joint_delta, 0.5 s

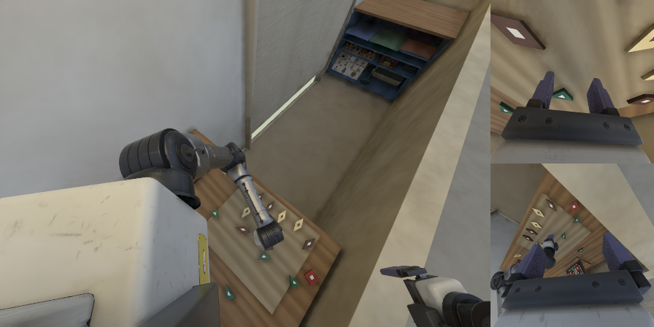R joints 84 29 -79 107 88 -99 78, 480 -80 1244, 0 0 -100, 0 -100 0, 94. L joints 20 32 -74 115 27 -90 -17, 261 97 883, 0 0 -100, 100 -2 0, 57. Torso joints 538. Base. Camera 170 63 1668, 8 46 -88, 99 -16 0

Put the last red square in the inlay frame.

L563332546315520478542500 B500500500
